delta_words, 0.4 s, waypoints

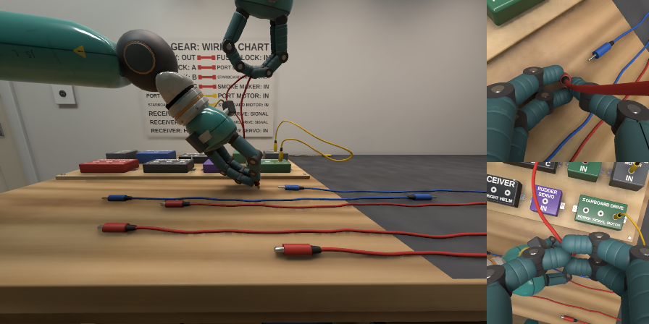R 15 -90 335, -15 91 40, 96 3 28, 0, tips 0 -6 129, 12 3 130, -12 4 131. L 16 93 300, 61 75 24, 66 -33 -67, 0, tips 0 8 144, 12 -12 147, -12 -2 144. Base. Head 0 13. Camera 124, 0 22 98, 100 0 0

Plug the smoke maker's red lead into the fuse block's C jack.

R right 50 up 2 away 7 tipaway 3 ccw 4 tipright 2t500504497i500498499m500497498 L left 37 up 49 away 7 tipnear 1 ccw 2 tipleft 5t500493496i500511496m500501499
